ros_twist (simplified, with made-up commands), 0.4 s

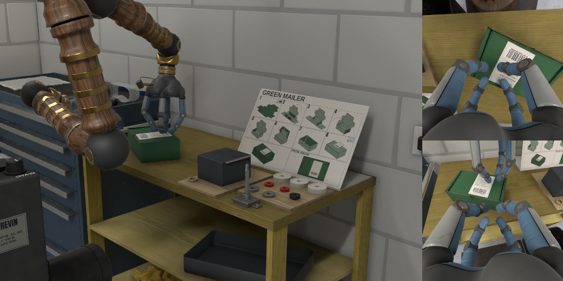R 471 -6 121, 81 -30 -50, -58 -54 -61, 30, tips 0 -25 178, 25 0 179, 0 25 179, -25 0 179. L 637 -70 102, -18 -4 -98, -56 83 7, 35, tips 0 28 179, 27 0 179, 0 -27 179, -40 0 184. Base. Camera -747 -1324 573, 77 58 -27, 60 -80 0

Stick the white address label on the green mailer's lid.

right_twist: {linear: {x: -0.029, y: -0.008, z: 0.003}, angular: {x: 0.00, y: 0.01, z: 0.05}}
right_gripper: {position: 0.031}
right_thumb: {thumb_x: 0.000, thumb_y: 0.000, thumb_z: 0.000}
right_index: {index_x: 0.000, index_y: 0.000, index_z: 0.000}
right_middle: {middle_x: 0.000, middle_y: 0.000, middle_z: 0.000}
right_ring: {ring_x: 0.000, ring_y: 0.000, ring_z: 0.000}
left_twist: {linear: {x: -0.001, y: 0.014, z: -0.002}, angular: {x: -0.01, y: -0.24, z: -0.41}}
left_gripper: {position: 0.035}
left_thumb: {thumb_x: 0.000, thumb_y: 0.000, thumb_z: 0.000}
left_index: {index_x: 0.000, index_y: 0.000, index_z: 0.000}
left_middle: {middle_x: 0.000, middle_y: 0.000, middle_z: 0.000}
left_ring: {ring_x: 0.014, ring_y: 0.000, ring_z: -0.007}
cmd_vel: {linear: {x: 0.000, y: 0.000}, angular: {z: 0.000}}
